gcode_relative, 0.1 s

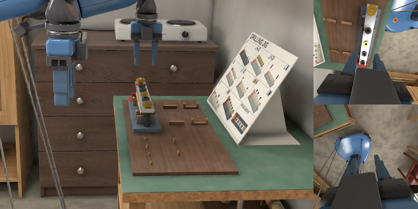R 244 -229 990, 0 0 -100, 0 -100 0, 46. L 386 324 939, 0 0 -100, -99 -11 0, 44. Base. Camera 445 -1202 1295, -1 95 -31, 100 2 4

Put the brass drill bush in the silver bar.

M2
